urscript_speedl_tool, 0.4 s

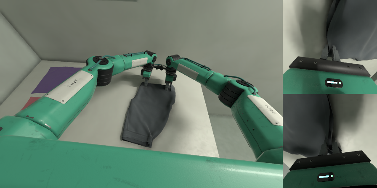R 183 667 528, -6 97 -24, 23 25 94, 15. L 35 667 564, -7 97 -24, -23 -25 -94, 13. Base. Head 6 54. Camera 1483, 0 82 58, 100 0 0

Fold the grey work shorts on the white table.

speedl(in_tool([-0.001, -0.002, 0.000, 0.02, 0.00, 0.00]), a=5) # right
rq_move(232) # right
speedl(in_tool([0.001, 0.001, 0.000, 0.00, 0.01, 0.00]), a=5) # left
rq_move(234) # left
set_base([0.000, 0.000, 0.000])
set_head([0.00, 0.00])
